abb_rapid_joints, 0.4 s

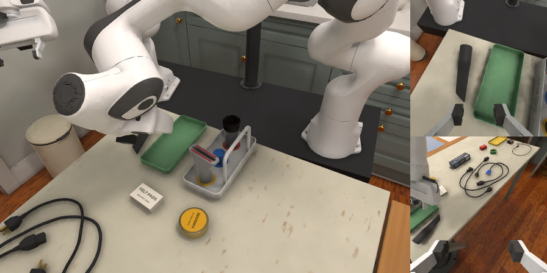R joints -25 -38 9 156 68 51 87, 477 -381 261, 59 51 -63, 62 -78 -6, 80. L joints 8 30 38 101 14 78 54, 438 -76 110, -61 -13 -78, -25 97 4, 40. Camera 855 353 599, -63 -37 -69, -45 89 -6
T_ROB_R: MoveAbsJ [-24.5,-37.8,9.3,156.2,67.8,51.0,86.6], vmax, fine, tool0;
T_ROB_R: g_MoveTo 80.0;
T_ROB_L: MoveAbsJ [7.6,30.1,37.6,100.7,13.9,77.5,54.4], vmax, fine, tool0;
T_ROB_L: g_MoveTo 40.0;

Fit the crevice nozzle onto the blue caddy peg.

T_ROB_R: MoveAbsJ [-24.5,-37.8,9.2,156.1,67.7,51.1,86.5], vmax, fine, tool0;
T_ROB_L: MoveAbsJ [12.8,38.2,37.8,94.3,11.2,77.1,53.4], vmax, fine, tool0;
